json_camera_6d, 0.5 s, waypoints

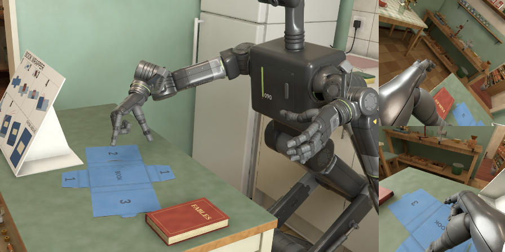R -160 39 1252, 19 98 -11, -79 8 -61, 72, tips 15 -12 123, 15 106 124, 6 43 75, -10 40 66, -21 39 60. L 207 8 1024, -97 18 19, 9 -45 89, 96, tips 15 36 106, 21 -130 107, 4 -130 108, -13 -131 105, -30 -122 87. Base. Camera 589, 5 -93 -35
{"right": {"position": [-0.160, 0.039, 1.252], "rotation": [0.587, -0.201, -0.784, -0.788, 0.082, -0.610], "gripper": 0.072, "thumb": [0.015, -0.012, 0.123], "index": [0.015, 0.106, 0.124], "middle": [0.006, 0.043, 0.075], "ring": [-0.010, 0.040, 0.066], "little": [-0.021, 0.039, 0.060]}, "left": {"position": [0.207, 0.008, 1.024], "rotation": [-0.244, -0.875, -0.418, 0.093, -0.450, 0.888], "gripper": 0.096, "thumb": [0.015, 0.036, 0.106], "index": [0.021, -0.130, 0.107], "middle": [0.004, -0.130, 0.108], "ring": [-0.013, -0.131, 0.105], "little": [-0.030, -0.122, 0.087]}, "base": [0.000, 0.000, 0.000]}

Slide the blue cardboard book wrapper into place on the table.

{"right": {"position": [-0.158, 0.042, 1.256], "rotation": [0.571, -0.203, -0.795, -0.794, 0.110, -0.598], "gripper": 0.071, "thumb": [0.015, -0.012, 0.123], "index": [0.016, 0.106, 0.124], "middle": [0.006, 0.043, 0.075], "ring": [-0.010, 0.041, 0.066], "little": [-0.021, 0.039, 0.059]}, "left": {"position": [0.207, 0.009, 1.024], "rotation": [-0.245, -0.875, -0.418, 0.093, -0.451, 0.888], "gripper": 0.096, "thumb": [0.014, 0.036, 0.106], "index": [0.021, -0.130, 0.107], "middle": [0.004, -0.130, 0.108], "ring": [-0.013, -0.131, 0.104], "little": [-0.030, -0.124, 0.084]}, "base": [0.000, 0.000, 0.000]}
